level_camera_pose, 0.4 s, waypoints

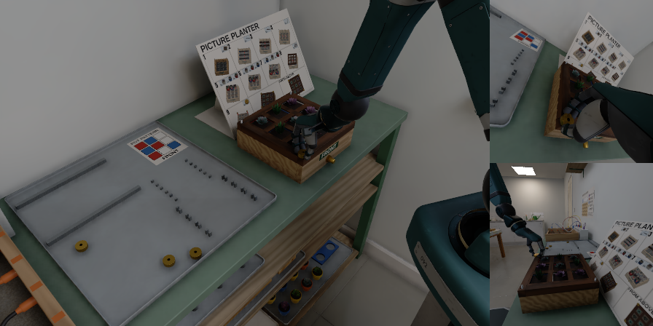R 145 625 779, -6 100 -2, -34 0 94, 17, tips 12 32 124, 24 63 125, 7 64 124. Base. Camera 730, -1 65 76, 100 1 0
R536656445494600498466500594017t500500500i500500500m500500500 B500500500

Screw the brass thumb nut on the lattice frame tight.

R537656445478597497488500599002t510530487i498487495m499486494
